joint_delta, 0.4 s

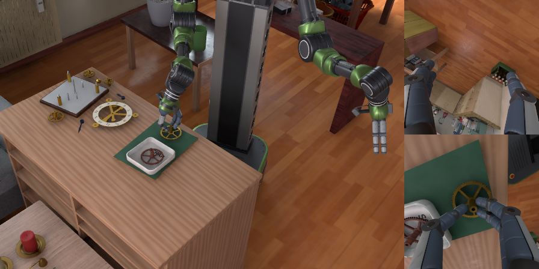R joints -22 7 83 -30 -67 -124, 526 -92 850, -5 2 -100, -88 46 6, 16, tips 0 -17 145, 12 16 147, -12 16 147. L joints 41 35 74 -29 -110 -44, 532 685 1057, 33 34 -88, -94 6 -33, 126, tips 0 75 145, 12 -74 147, -12 -74 147. Torso joints 746. Base. Camera 1811 481 2073, -71 -24 -67, -36 93 4

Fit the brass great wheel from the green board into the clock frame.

R499500495497505504493t500503500i500495500m500495500 B500500500
